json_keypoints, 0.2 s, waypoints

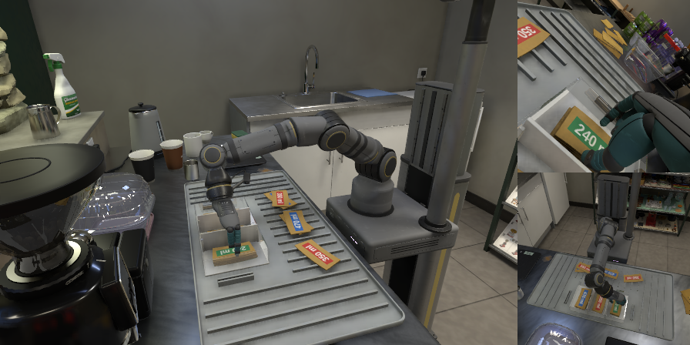R 553 200 41, -5 -1 -100, -1 100 -1, 25, tips 13 14 104, 13 66 105, 5 37 62. Base. Camera 632 835 509, -20 -89 -40, -97 24 -3
{"arm": {"points": [558.3, 201.4, 160.6, 553.0, 177.5, 40.9, 552.4, 222.5, 40.5], "thumb": [12.7, 13.6, 104.2], "index": [12.6, 65.6, 104.9], "middle": [5.5, 36.6, 62.0]}, "base": [0.0, 0.0, 0.000]}

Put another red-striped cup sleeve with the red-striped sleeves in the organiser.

{"arm": {"points": [556.7, 200.6, 184.9, 548.6, 178.7, 65.0, 550.3, 223.7, 65.1], "thumb": [12.8, 14.0, 104.1], "index": [12.6, 65.8, 104.9], "middle": [5.5, 36.6, 62.2]}}
